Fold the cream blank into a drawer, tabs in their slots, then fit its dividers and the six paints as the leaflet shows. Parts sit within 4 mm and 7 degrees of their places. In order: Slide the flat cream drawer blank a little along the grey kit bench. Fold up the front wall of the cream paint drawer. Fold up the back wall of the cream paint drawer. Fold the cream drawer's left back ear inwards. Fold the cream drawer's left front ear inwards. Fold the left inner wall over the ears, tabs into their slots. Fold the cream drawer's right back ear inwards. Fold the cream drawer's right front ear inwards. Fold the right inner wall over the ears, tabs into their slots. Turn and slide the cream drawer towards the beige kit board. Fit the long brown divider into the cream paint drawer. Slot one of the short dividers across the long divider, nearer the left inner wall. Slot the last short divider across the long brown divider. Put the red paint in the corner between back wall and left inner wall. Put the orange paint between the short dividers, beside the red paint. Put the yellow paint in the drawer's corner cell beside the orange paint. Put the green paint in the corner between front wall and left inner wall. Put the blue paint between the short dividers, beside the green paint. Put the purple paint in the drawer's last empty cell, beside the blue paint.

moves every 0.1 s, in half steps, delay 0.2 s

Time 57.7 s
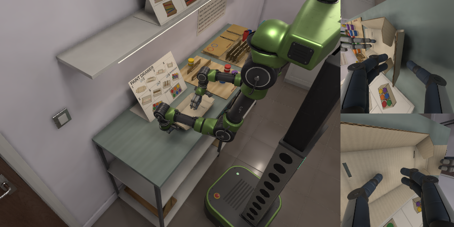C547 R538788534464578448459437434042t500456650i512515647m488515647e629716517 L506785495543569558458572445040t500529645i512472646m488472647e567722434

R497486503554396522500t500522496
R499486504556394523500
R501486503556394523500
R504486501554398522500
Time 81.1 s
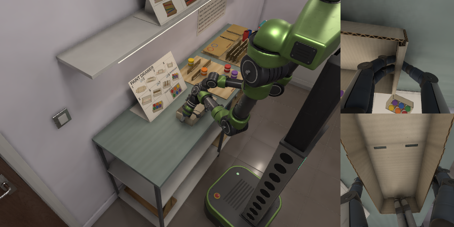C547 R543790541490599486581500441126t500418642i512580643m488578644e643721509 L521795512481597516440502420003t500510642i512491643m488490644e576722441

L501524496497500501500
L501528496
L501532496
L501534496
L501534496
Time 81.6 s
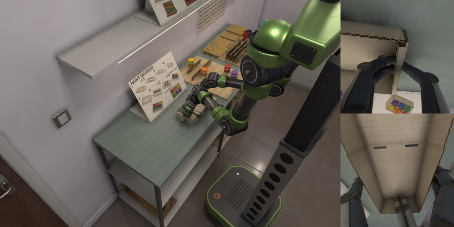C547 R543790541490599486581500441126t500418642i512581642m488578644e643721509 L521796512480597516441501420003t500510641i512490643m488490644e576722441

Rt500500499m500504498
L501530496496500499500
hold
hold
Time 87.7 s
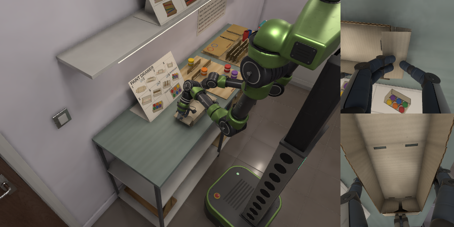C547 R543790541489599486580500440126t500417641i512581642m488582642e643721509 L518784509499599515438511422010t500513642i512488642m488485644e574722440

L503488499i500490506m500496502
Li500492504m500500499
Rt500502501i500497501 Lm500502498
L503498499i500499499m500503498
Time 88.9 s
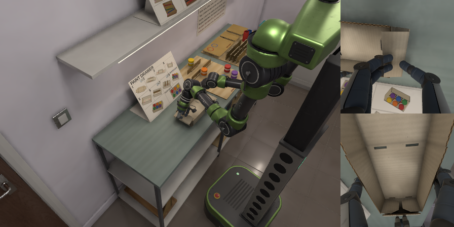C547 R543790541489599487580500440126t500418641i512580642m488582642e643721509 L518782508498599514438510422013t500513642i512483645m488483645e574722440

hold
Lt500502502i500501501m500502501
Rt500501501 Lt500506504i500501502m500516493
Lm500516493
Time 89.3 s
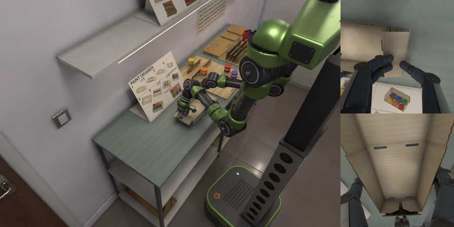C547 R543790541489599486580500440126t500418641i512581642m488582642e643721509 L518782508498599514438510422012t500513642i512484645m488483645e574722440

Li500503502m500516493
Li500503502m500515491
Li500503502m500514491
Ri500499502 Lm500511492
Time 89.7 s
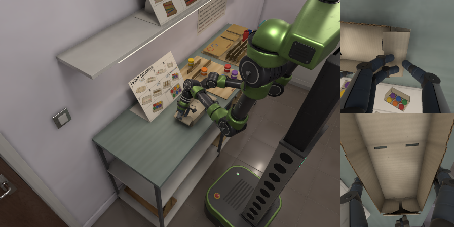C547 R543790541489599487580500440126t500417642i512581642m488582642e643721509 L518782508498599514438510422008t500519646i512486647m488502638e574722440

Li500499500m500507493
Li500496498m500504494
Ri500497501 Li500492499m500503495
Ri500498500 Li500492499m500502495
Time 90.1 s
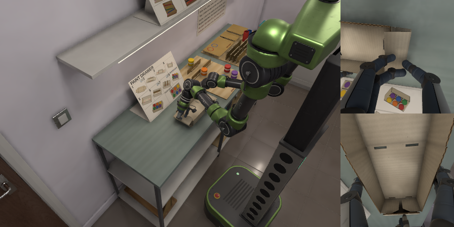C547 R543790541489599486580500440126t500417642i512583642m488582642e643721509 L518782508498599514438510422002t500519646i512488648m488512629e574722440

Li500494499m500502496
Rt500502500i500497501 Li500498499
Li500502500
Ri500496501 Li500504501
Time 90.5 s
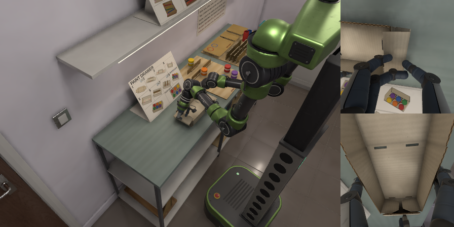C547 R543790541489599486580500440126t500417641i512582642m488582642e643721509 L518782508498599514438510422004t500519646i512481646m488515623e574722440

Rt500501500i500497501m500499500 L499498496504500495500i500505501
R503500499t500504502i500496502m500496502 L490498481519500473500i500507501
R504498499t500505503i500496502m500495502 L476500466537502445500
R507498498500502500500 L468512454558504430500i500501500
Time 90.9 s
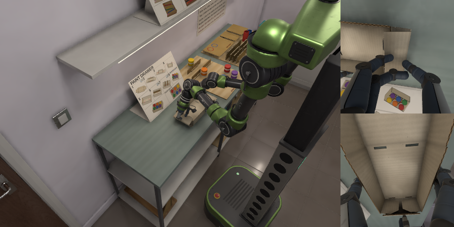C547 R543790541490599486580500440126t500418641i512581642m488581642e643721509 L518782508500599516438512422002t500519646i512485647m488515623e574722440

R507500498 L467524456573504429500
R507500498 L479536469579500435500i500497500
L493536489576498443500i500498500
L512520515561498456500
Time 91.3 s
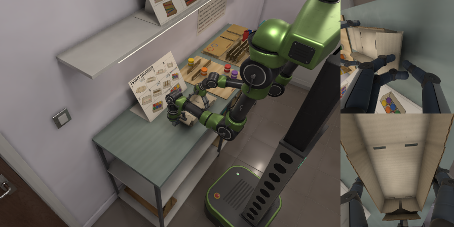C547 R544790541489599487580500440126t500420642i512579643m488578644e644721509 L514785502537581546451559436001t500519646i512487647m488515623e571722436

Rt500503502 L526502535543498471500
L537488545525498484500
L539482544514500490500i500499499
R504502499t500505502i500497502m500498502 L529484532
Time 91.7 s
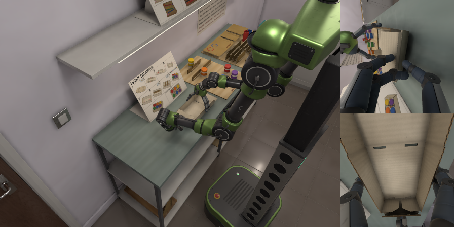C547 R544790541489599487580501439126t500420643i512579643m488578644e644721509 L517787506554547570471588463002t500519646i512486647m488515623e565721435

Rt500504501m500498501
Rt500502501i500498501m500499501 Lt500499499
Lt500497499i500500501
Rt500499500i500499501 Lt500496498
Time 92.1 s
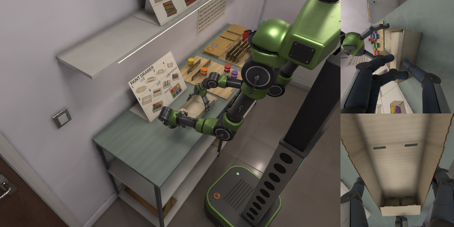C547 R544790541489599487580501440126t500422643i512578644m488577644e645721509 L520785510555544571473590465003t500520646i512485646m488515623e566721435

Rm500500499 Lt500495498
Ri500500501 L502500501499498502500
Ri500499500m500501500 L505500504494496511500t500496499
Rt500501500m500501500 L506502507488492521500t500498501
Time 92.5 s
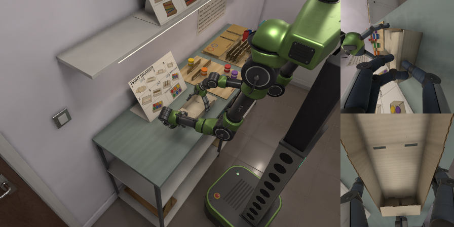C547 R544790541489599487580500440126t500420643i512579644m488578644e645721509 L520785510555544571473590465001t500518645i512485647m488515623e566721435

L508502507483490530500t500500502
Rt500501500 L507502509481490534500t500503503
Rm500499501 L507502509481490534500t500505503
Rt500505502i500497501m500497501 L507504509481490535500t500505501i500501499
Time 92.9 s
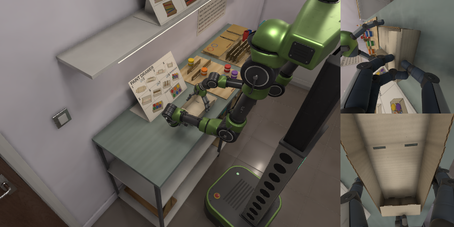C547 R544790541489599487580500439126t500419642i512579643m488579644e644721509 L520786511544558569462582456001t500518646i512485647m488515623e573722433

Rt500506503i500496502m500496502 L506502507482492536500t500504499i500502499
L507502505484496539500t500501498i500504499
L508500503484498539500t500498498i500505499
L508500503484500539500t500496498i500505499
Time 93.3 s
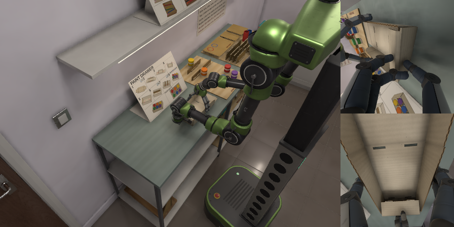C547 R544790541489599486580500439126t500421643i512578644m488577645e644721509 L521787512527572564449567446005t500522646i512485646m488515623e579723429

Rt500502501 L508498503484500539500t500494498
Rt500501500i500499500 L508498503484500539500t500492498i500503500
Rt500500501m500499500 L508500503486502538500t500491499i500502501
Rt500499500i500501500 L506502502487506536500i500501501
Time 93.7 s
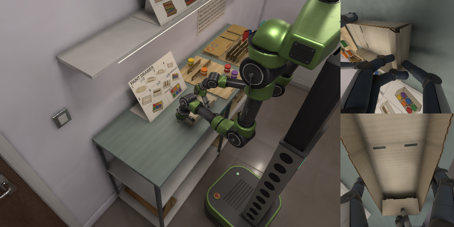C547 R544790541489599487580500439126t500422643i512577644m488576645e644721509 L521787513509582556436548440001t500519645i512486646m488515623e582723426

Rm500500499 L506502502488508534500t500495501i500501501
Rm500501500 L506502500488508534500t500498500i500501499
L506502500488508532500
Rt500501500m500501500 L506502502491512531500
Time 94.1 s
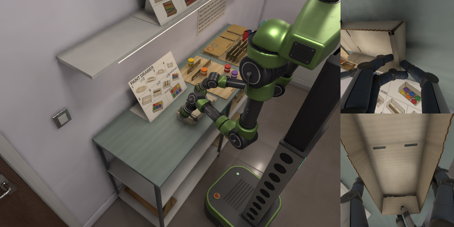C547 R544790541489599487580500439126t500419643i512579644m488576645e644721509 L521787513495586550427531439000t500516646i512484648m488514624e584723424

L504502501494522523500
L503502499497534514500
L501504498499542504500
L501504498500546500500
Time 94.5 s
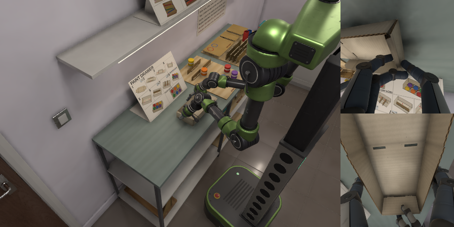C547 R544790541489599486580500439126t500419642i512580644m488578644e644721509 L522787513485587547418515445000t500517646i512484647m488515624e585723422

L501504498500544500500
L503504499500544500500t500504500
L503504499500542500500t500506500i500507498
L501504498500540500500t500508499i500510496
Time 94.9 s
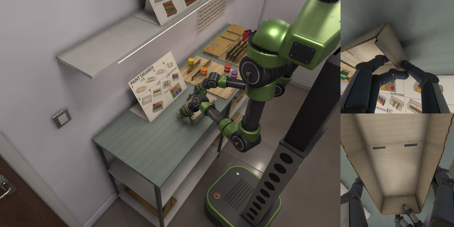C547 R544790541490599486580500439126t500419642i512580644m488578644e644721509 L522788513498587549405514471001t500517646i512482648m488515623e586723420

L501502498500528500500i500512495
Lt500502500i500513495
Lt500496501i500514495
hold
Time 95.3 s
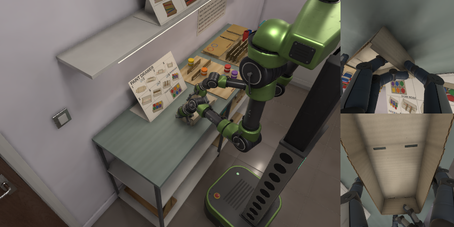C547 R544790541489599486580500439126t500419642i512580644m488578644e644721509 L522788513507587548402514488007t500525645i512486646m488515623e587723420

hold
L501510498500502500500t500490499i500499500
L503516499t500486498
L503522499t500483497i500499499
L505524498t500483496i500504498
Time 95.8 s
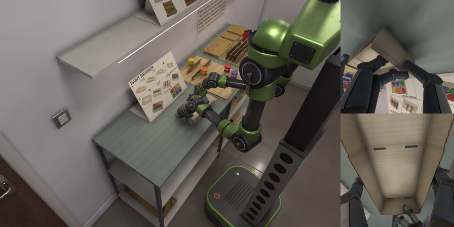C547 R544790541490599486579500439126t500419642i512580644m488578644e644721509 L522788513506587548402514488006t500523646i512485647m488515623e587723420

Rm500499501 L506522500t500485495i500510496
Rm500498501 L508524501t500488495i500514495
hold
L509524499t500504500
